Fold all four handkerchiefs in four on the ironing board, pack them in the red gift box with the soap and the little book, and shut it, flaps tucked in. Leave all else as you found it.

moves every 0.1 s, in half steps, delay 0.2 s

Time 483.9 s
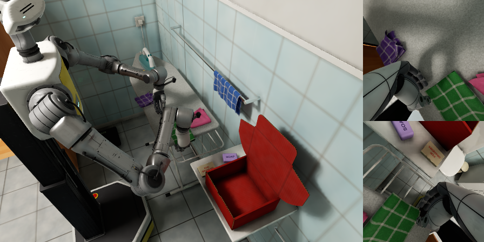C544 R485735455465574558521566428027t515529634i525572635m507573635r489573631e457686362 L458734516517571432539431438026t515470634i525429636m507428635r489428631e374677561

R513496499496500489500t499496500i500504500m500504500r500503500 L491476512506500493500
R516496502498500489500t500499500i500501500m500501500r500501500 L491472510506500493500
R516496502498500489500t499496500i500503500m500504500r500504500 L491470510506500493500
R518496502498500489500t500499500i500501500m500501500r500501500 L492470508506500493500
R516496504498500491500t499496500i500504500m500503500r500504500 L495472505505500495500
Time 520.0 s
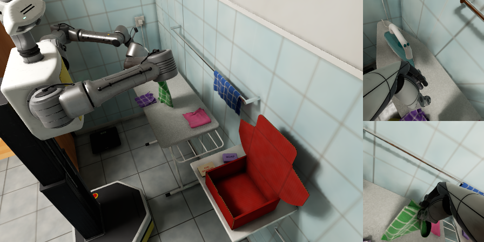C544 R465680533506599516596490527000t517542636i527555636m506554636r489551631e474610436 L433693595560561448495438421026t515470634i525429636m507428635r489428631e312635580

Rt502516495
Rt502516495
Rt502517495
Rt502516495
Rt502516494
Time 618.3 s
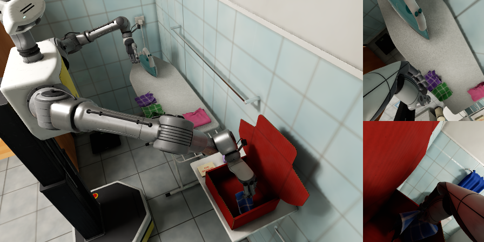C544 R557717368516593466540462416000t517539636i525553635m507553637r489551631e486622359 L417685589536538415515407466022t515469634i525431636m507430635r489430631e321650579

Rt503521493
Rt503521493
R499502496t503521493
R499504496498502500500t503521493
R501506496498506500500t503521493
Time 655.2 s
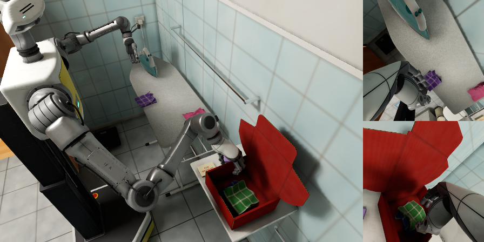C544 R540704394505600497585494447046t513519634i525582635m507582635r488583631e454682346 L417685589536537415515407466022t515469634i525431636m507430635r489430631e321651579

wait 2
R496500499
R491500504500498498500
R485498511500494498500
R479498518500490498500t500499500i500501500m500501500r500501500
R474494525501488496500
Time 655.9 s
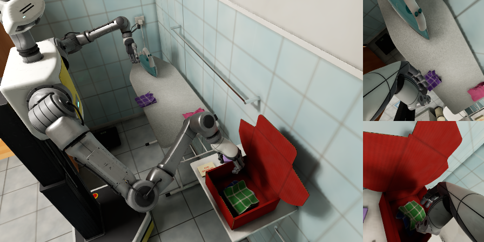C544 R538704395505600497585494448046t513519634i525582635m507582635r488583631e454683346 L417685589536538415515407466022t515469634i525431636m507430635r489430631e321651579

R466494531501484496500
R458494539503480497500t500499500i500501500m500501500
R452494546503478495500t500499500r500501500
R446492555501476494500t500499500i500501500e502508519
R440492562501474494500t500499500i500501500m500501500r500502500
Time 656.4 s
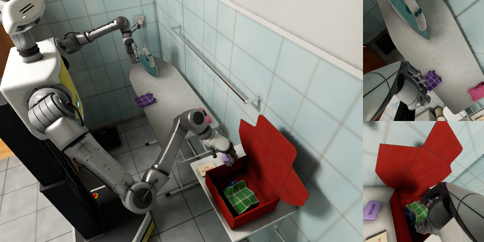C544 R530702405509600499592491461049t513518634i525583635m507584635r488584631e450686346 L417685589536537415515407466022t515469634i525431636m507430635r489430631e321651579

R438492564501472494500t500499500i500501500
R436496565503470495500t500499500i500501500m500501500
R435496567504468493500t500499500i500501500m500501500e502512527
R437498567504468493500t500498500i500501500e505508530
R437498567502470492500i500501500m500501500r500501500e507510532
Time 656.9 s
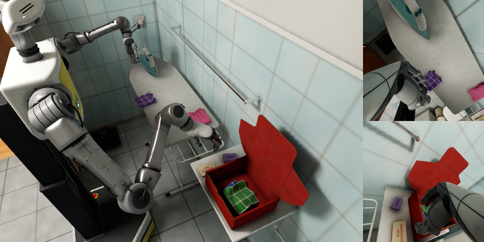C544 R514699422515599503598485485051t513517634i525585635m507585635r488586631e447689347 L417685589536537415515407466022t515469634i525431636m507430635r489430631e321651579

R437500567503470495500i500501500
R437500567505474495500i500501500m500501500
R437502567506476493500t500499500i500501500m500501500r500501500
R437504567508480494500i500501500e500518551
R437506566507482496500t500499500i500501500m500501500r500501500e500518553
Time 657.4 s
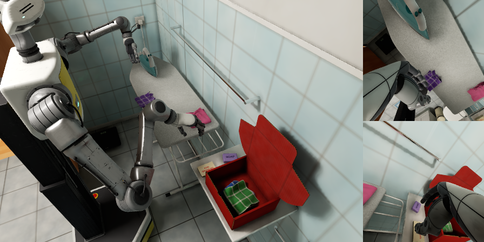C544 R496699443521597511597477512054t513516634i525586635m507586635r488586631e445693353 L417685589536538415515407466022t515469634i525431636m507430635r489430631e322651579

R435508567507482496500e497520555
R435510567508480494500t500499500i500501500m500501500r501501500e495520556
R437512567508482494500e493520556
R437514567509482496500t500499500i500501500m500501500r500501500e491518557
R435514567509482496500r500501500e491516555
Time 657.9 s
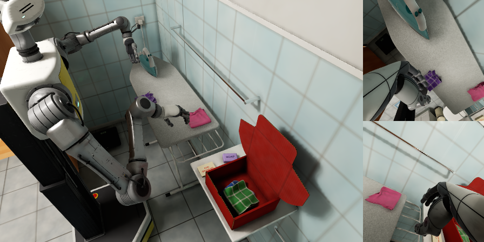C544 R481700460524595520592471525056t513515634i525587635m507587635r489588631e442698362 L417685589536538415515407466022t515469634i525431636m507430635r489430631e322651579

R435516567508480494500t500499500i500501500m500501500r500501500e491516555
R437518567508480494500r500501500e491514555
R437518567507482496500t500499500i500501500m500501500r500501500e489512555
R437518567509482496500e489510555
R439520566510482494500t500499500i500501500r500501500e489510555
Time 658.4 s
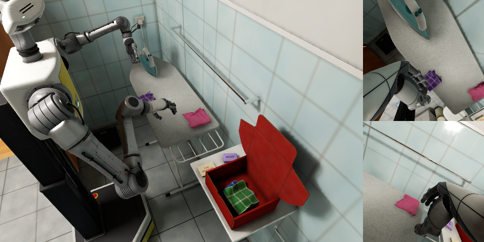C544 R463704481525592531585464539059t512513634i525588635m507589635r489589631e437702373 L417685589536538415515407466022t515469634i525431636m507430635r489430631e322650579

R439522566508482494500e491508555
R441522566508480494500t500499500i500501500m500501500r500501500e491506555
R441522566507480496500e491504555
R444524565509482496500t500499500i500501500m500501500r500501500e493502556
R444522565510482494500e493500556
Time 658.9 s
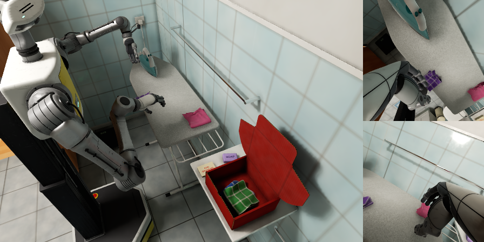C544 R447710500524588540575456550061t512512634i525590635m507590635r489590631e433705383 L417685589536538415515407466022t515469634i525431636m507430635r489430631e322651579

R446524565508482494500e491498557
R445526567507482496500e487498563
R445528569507486496500e485498566
R444530573507488497500e476498575
R443532577507490497500e471496580
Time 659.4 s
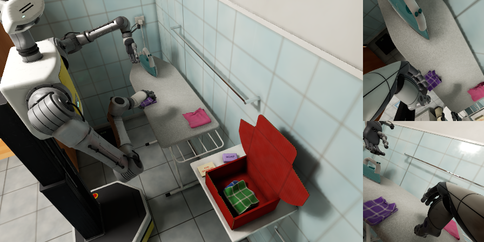C544 R433715517523584549565450557062t512512634i525590635m507590635r489591631e429706395 L417685589536538415515407466022t515469634i525431636m507430635r489430631e322651579

R441538577507490497500e473490582
R443542575507490497500e498474590
R449546568507490497500e523456596
R460548558507492497500e528450593
R473548545506492499500e507462574
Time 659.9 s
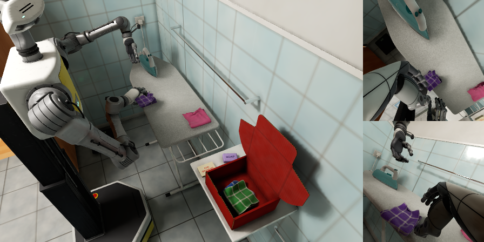C544 R416726540521580556558444559062t512512634i525590635m507590635r489591631e426702414 L417685589536538415515407466022t515469634i525431636m507430635r489430631e322651579

R483546531504494499500e488480553
R490544516504496499500
R498540510505496497500
R503538507
R505534503502500499500
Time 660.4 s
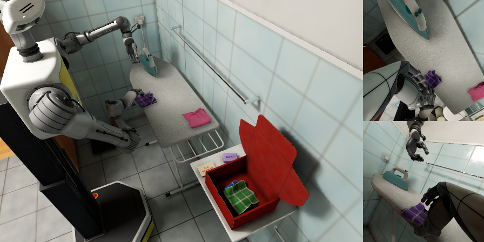C544 R412738549520577561553440559062t512512634i525590635m507590635r489591631e425698424 L417685589536538415515407466022t515469634i525431636m507430635r489430631e321651579

R504524501
R500512498
R499504496
R499502496
hold
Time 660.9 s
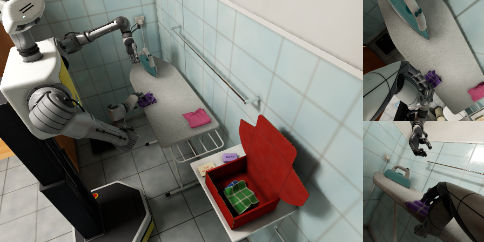C544 R413744551520576561553439559062t512512634i525590635m507590635r489591631e423698425 L417685589536537415515407466022t515469634i525431636m507430635r489430631e322651579

hold
hold
R500498498t500499500m500501500
R502498500i500501500r500501500
R505498503500500498500
R507498504t500499500i500501500m500501500r500501500
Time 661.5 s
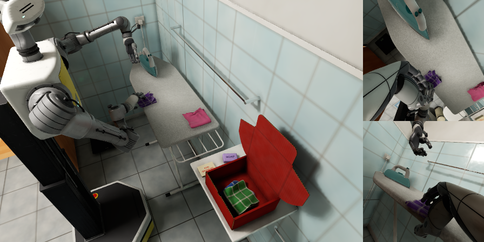C544 R413744551520576561553439559063t512511634i525591635m507591635r489591631e423698425 L417685589536537415515407466022t515469634i525431636m507430635r489430631e322651579

R509496506r500501500e501480531
R510494509t500498500i500501500m500502500r500501500e504478536
R512492509500502500500r500501500e499480533
R511490507t500501500i500499500m500499500r500499500
R508486502500504500500t500504500i500497500
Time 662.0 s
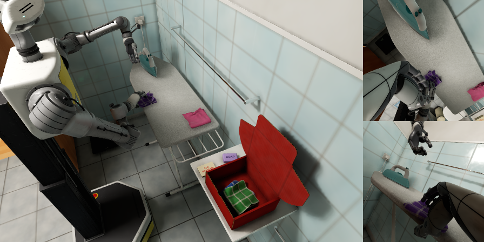C544 R417743554521576561553438558066t512510634i525592635m507593635r489592631e425695429 L417685589536537415515407466022t515469634i525431636m507430635r489430631e322651579

R504486499t500500499i500498500
R501488496500504500500t500502500i500498500m500497500r500497500
R501490496t500503500i500498500m500499500r500495500
R499492496500502500500t500508500i500495500m500498500r500494500
R499494494500502502500t500502500i500497500m500498500r500498500
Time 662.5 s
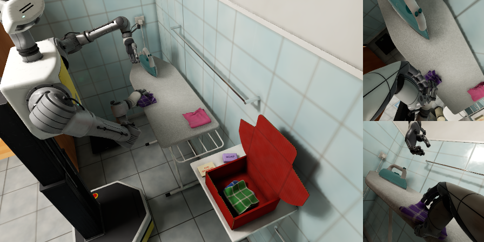C544 R418740554523576561555439557059t513514634i525588635m507590635r489588631e425695429 L417685589536537415515407466022t515469634i525431636m507430635r489430631e321651579

R499494494498504501500t500503500i500496500m500495500r500497500
R501492496498504501500t501504500i500496500m500495500r500496500
R501492496498502501500i500495500m500495500r500495500
R503492497497502503500t501504500i500495500m500495500r500495500
R505494497t501504500i500496500m500495500r500496500
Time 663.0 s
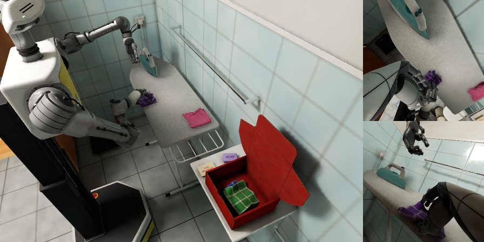C544 R418738554523578559557441557047t513519634i525582635m507584635r489582631e424695429 L417685589536537415515407466022t515469634i525431636m507430635r489430631e322651579

R503494497498504501500i500496500m500495500r500496500
R505496497498504501500t500499500i500496500m500495500r500496500e496486524
R505496497497502503500t500504499i500498500m499500500r500495500e504482526
R505496495t501510499i499497500m500499500r500496500
R503496495498502501500t501511499r500497500
